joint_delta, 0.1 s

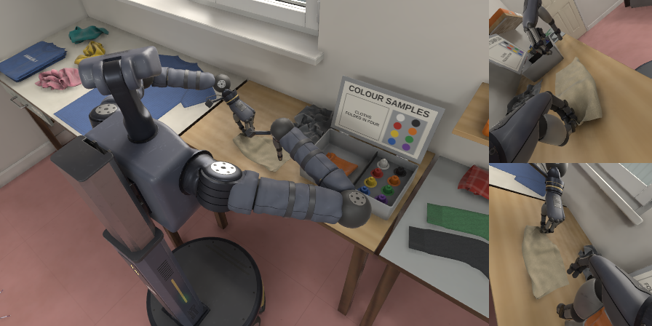R joints 63 61 -69 134 55 -68 41, 435 -152 103, 0 0 -100, 84 54 0, 59, tips 15 10 124, 24 84 125, 6 84 126, -10 40 66, -21 39 60. L joints 79 38 -97 90 112 -50 -53, 509 81 17, -3 -1 -100, 3 100 -1, 0, tips 16 -47 120, 23 -58 124, 6 -53 122, -10 -41 57, -22 -41 52. Torso joints 602. Base. Camera -259 -649 1006, 47 47 -75, 61 -79 -11

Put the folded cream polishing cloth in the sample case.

R500500500500500500500501t500500500i500500500m500500500r500500501l500500500 L506503503505501495505500t502485493i498511496m500507497r499499499l500500500 B500500500
